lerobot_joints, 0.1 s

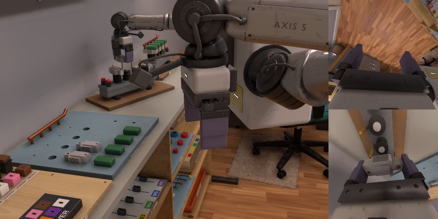R joints 50 93 -46 81 -89 94 135, 365 -707 1093, 0 0 -100, -55 83 0, 82. L joints 31 114 -10 128 120 -95 30, 283 440 1239, 0 0 -100, 0 -100 0, 94. Torso joints 530. Base. Camera 417 944 1476, -13 -92 -37, -99 16 -5
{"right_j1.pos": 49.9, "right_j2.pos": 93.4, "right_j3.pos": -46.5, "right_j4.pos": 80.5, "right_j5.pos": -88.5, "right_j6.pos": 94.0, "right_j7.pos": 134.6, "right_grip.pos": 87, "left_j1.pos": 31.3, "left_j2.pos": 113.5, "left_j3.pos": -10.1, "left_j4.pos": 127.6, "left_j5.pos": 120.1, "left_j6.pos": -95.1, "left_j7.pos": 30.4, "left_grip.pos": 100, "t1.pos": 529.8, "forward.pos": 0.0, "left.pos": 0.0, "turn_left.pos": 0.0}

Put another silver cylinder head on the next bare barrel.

{"right_j1.pos": 49.5, "right_j2.pos": 94.0, "right_j3.pos": -47.1, "right_j4.pos": 80.7, "right_j5.pos": -87.9, "right_j6.pos": 92.9, "right_j7.pos": 134.2, "right_grip.pos": 76, "left_j1.pos": 31.3, "left_j2.pos": 113.5, "left_j3.pos": -10.1, "left_j4.pos": 127.6, "left_j5.pos": 120.1, "left_j6.pos": -95.1, "left_j7.pos": 30.4, "left_grip.pos": 100, "t1.pos": 529.8, "forward.pos": 0.0, "left.pos": 0.0, "turn_left.pos": 0.0}
